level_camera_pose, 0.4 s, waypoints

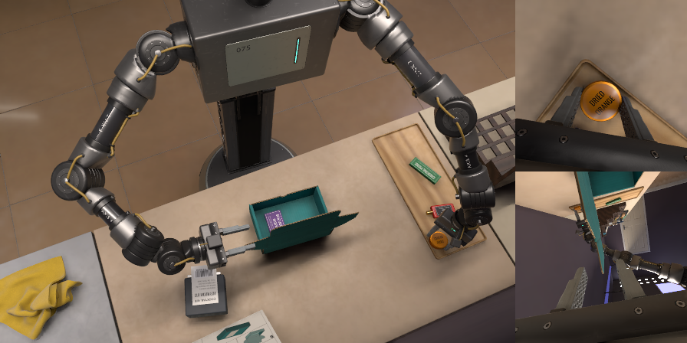R -18 1137 297, 94 17 28, -29 1 96, 44. L 602 1381 353, -17 97 -18, -72 0 69, 56. Base. Camera 2251, 1 92 40, 100 -1 0
R496784324594517528471501596044 L651845338483597482428500569056 B500500500

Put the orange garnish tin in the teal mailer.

L650838339483597482427500568046
